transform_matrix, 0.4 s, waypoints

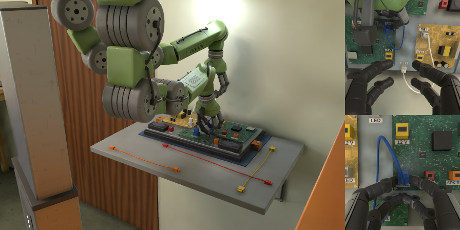R 544 68 60, 28 13 -95, 40 -92 0, 9, tips 19 -11 143, 18 14 144, -18 4 146, -18 -5 145. L 621 148 180, 0 2 -100, -42 91 2, 32, tips 18 24 146, 18 -24 146, -18 -24 146, -18 24 146. Base. Camera -249 -852 618, 51 77 -38, 83 -55 0
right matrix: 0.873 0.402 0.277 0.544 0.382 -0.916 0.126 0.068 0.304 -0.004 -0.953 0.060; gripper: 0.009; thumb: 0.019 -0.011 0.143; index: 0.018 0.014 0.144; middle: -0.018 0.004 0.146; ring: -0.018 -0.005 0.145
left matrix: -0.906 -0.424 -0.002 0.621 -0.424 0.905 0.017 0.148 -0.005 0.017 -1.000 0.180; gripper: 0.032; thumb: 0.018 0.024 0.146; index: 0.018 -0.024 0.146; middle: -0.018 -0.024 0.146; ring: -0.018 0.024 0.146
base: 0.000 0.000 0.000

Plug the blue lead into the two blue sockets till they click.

right matrix: 0.876 0.400 0.270 0.541 0.382 -0.917 0.119 0.070 0.295 -0.001 -0.955 0.055; gripper: 0.000; thumb: 0.019 0.027 0.115; index: 0.018 -0.038 0.098; middle: -0.018 -0.048 0.090; ring: -0.018 0.045 0.092
left matrix: -0.906 -0.424 -0.003 0.623 -0.424 0.905 0.017 0.149 -0.004 0.017 -1.000 0.178; index: 0.018 -0.025 0.147
